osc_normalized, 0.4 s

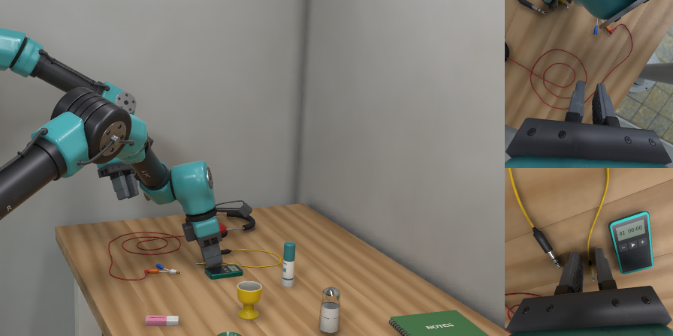R 793 -37 19, 23 -11 -97, -44 -90 0, 22. L 683 149 144, 2 -45 -89, -100 -6 1, 15. Camera -213 -1309 653, 64 73 -25, 76 -65 4

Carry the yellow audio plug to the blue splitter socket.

[0.001, 0.000, -0.015, 0.000, 0.000, 0.000, 0.54, 0.000, 0.000, 0.000, 0.000, 0.000, 0.000, 0.67]
